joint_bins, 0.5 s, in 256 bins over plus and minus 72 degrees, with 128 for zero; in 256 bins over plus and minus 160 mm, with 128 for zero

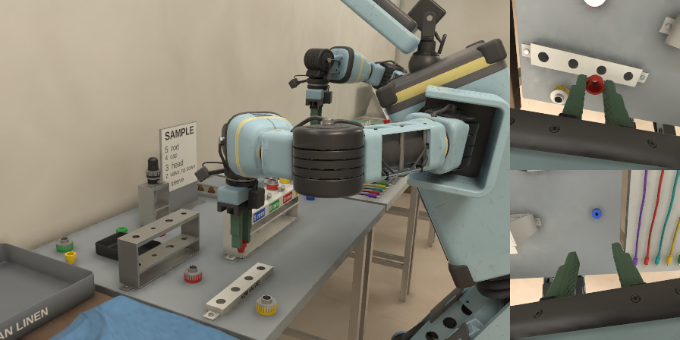R joints 135 64 -90 118 -75 100 -125, 423 -310 244, 0 0 -100, 0 -100 0, 44. L joints 122 67 -101 119 89 -85 43, 432 322 108, 0 0 -100, -16 -99 0, 23. Torso joints 405. Base. Camera 107 1190 501, 31 -91 -26, -94 -33 2

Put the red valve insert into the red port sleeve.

129 128 129 128 129 129 128 103 139 100 134 125 143 121 152 42 126 128 128 128
